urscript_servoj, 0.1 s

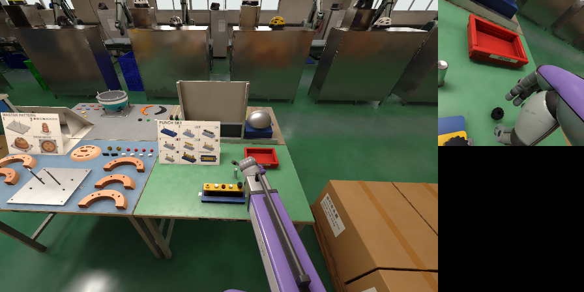R joints -16 82 63 -30 -59 57, 670 107 131, -1 1 -100, 86 -51 -1, 40, tips 15 20 122, 21 75 123, 4 75 123, -13 75 120, -28 77 107. Torso joints 706. Base. Camera 39 186 894, 74 13 -66, 17 -98 0
servoj([-0.2777, 1.4371, 0.063, -0.5215, -1.0317, 0.9980])
rq_move(145)
set_thumb([0.015, 0.020, 0.122])
set_index([0.021, 0.075, 0.123])
set_middle([0.004, 0.075, 0.123])
set_ring([-0.013, 0.075, 0.120])
set_little([-0.028, 0.077, 0.107])
set_torso([0.706])
set_base([0.000, 0.000, 0.0000])

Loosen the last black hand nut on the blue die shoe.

servoj([-0.4197, 1.4598, 0.105, -0.6453, -1.4383, 1.5809])
rq_move(144)
set_middle([0.004, 0.076, 0.123])
set_little([-0.028, 0.077, 0.108])
set_base([0.000, 0.000, -0.0001])
